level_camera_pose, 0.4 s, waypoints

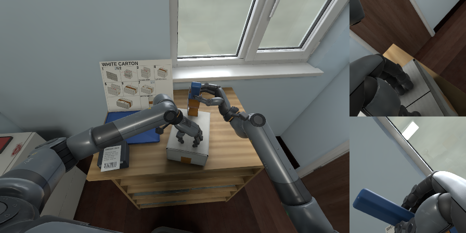R 89 364 452, -98 -1 20, 19 -37 91, 17, tips 19 28 124, 25 60 124, 6 63 124, -14 66 121. L 59 561 352, 1 100 0, -98 1 19, 38, tips 17 -21 123, 26 -75 125, 6 -76 125, -15 -78 121. Base. Camera 681, 0 74 67, 100 0 0
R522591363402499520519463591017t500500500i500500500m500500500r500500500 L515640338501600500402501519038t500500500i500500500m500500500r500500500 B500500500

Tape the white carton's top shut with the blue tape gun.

R521593358402499520519465592001t509534486i499485494m500487494r500494498 L515641338500600499402500519043t501503500i500499500m500500499r500499500 B501500500
